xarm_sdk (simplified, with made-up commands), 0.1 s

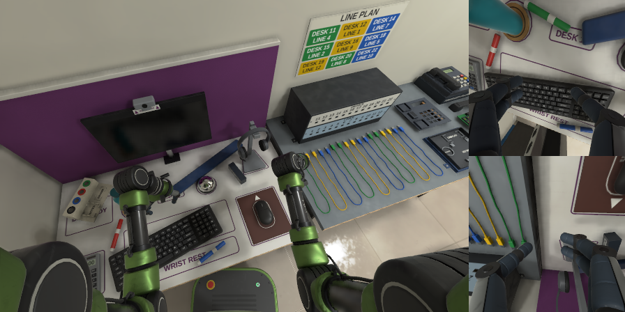R 552 -241 883, 31 0 -95, -38 91 -13, 44, tips 0 -31 145, 12 29 146, -12 30 146. L 393 271 894, -9 20 -98, 45 -87 -22, 75, tips 0 47 145, 12 -46 146, -12 -46 147. Base. Head 0 57. Camera 103 -12 1689, 54 1 -84, 0 -100 -1
right.set_servo_cartesian([551.9, -241.2, 883.5, -172.3, 16.6, -155.0])
right.set_gripper_position(294)
right.move_thumb(0.0, -31.2, 145.0)
right.move_index(11.5, 29.2, 146.4)
right.move_middle(-11.5, 29.6, 146.3)
left.set_servo_cartesian([393.2, 271.3, 893.8, -167.3, -0.5, 27.3])
left.set_gripper_position(508)
left.move_thumb(0.0, 46.8, 145.2)
left.move_index(11.5, -45.5, 146.5)
left.move_middle(-11.5, -45.7, 146.5)
base.move(0.0, 0.0, 0.0)
head.move(-0.1, 57.1)

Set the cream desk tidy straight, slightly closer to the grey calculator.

right.set_servo_cartesian([551.7, -235.7, 885.3, -171.9, 16.5, -154.9])
right.set_gripper_position(296)
right.move_thumb(0.0, -31.5, 145.0)
right.move_index(11.5, 29.5, 146.4)
right.move_middle(-11.5, 30.0, 146.3)
left.set_servo_cartesian([392.8, 276.8, 892.1, -167.6, -0.3, 27.3])
left.set_gripper_position(510)
left.move_thumb(0.0, 47.0, 145.2)
left.move_index(11.5, -45.9, 146.5)
left.move_middle(-11.5, -46.1, 146.5)
base.move(-3.2, 39.3, 3.7)
head.move(0.1, 57.0)
